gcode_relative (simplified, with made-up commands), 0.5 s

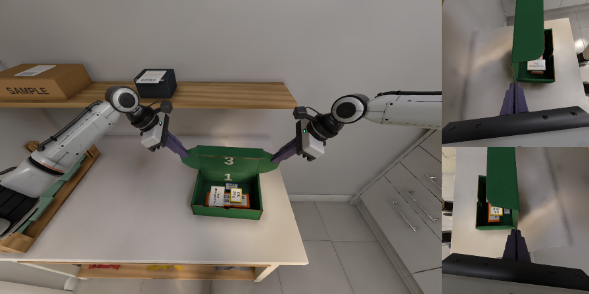R 529 -191 954, 20 40 -89, 96 -27 10, 2. L 554 132 955, 14 -43 -89, -99 -12 -10, 2. Base. Head 0 44. Camera 152 0 1375, 72 0 -69, 0 -100 0

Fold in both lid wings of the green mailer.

T1 G91 G1 X-24.8 Y13.6 Z-3.8 A3.2 B-0.8 C-29.6 S0.1
T2 G91 G1 X-25.8 Y-10.3 Z-3.9 A-3.4 B-0.3 C29.6 S0.3
